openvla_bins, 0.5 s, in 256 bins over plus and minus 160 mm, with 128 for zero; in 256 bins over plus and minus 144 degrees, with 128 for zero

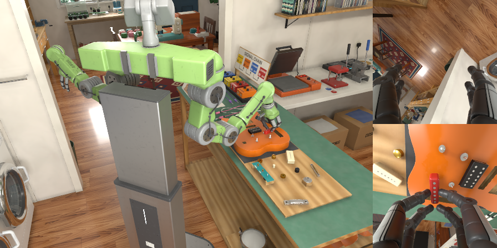R 461 15 1532, 30 72 62, -54 -40 73, 13, tips 19 -14 146, 18 14 146, -18 10 147, -18 -10 147. L -700 -275 1768, 3 43 90, -52 78 -35, 126, tips 18 74 147, 18 -74 147, -18 -74 147, -18 74 147. Base. Camera 966, -5 -85 -52

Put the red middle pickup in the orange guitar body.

82 94 194 130 137 132 0 128 128 128 128 128 128 128 128 128 128 128 128 128 128 128 128 128 128 255 128 128 128 128 128 128 128 128 128 128 128 128 128 128 128
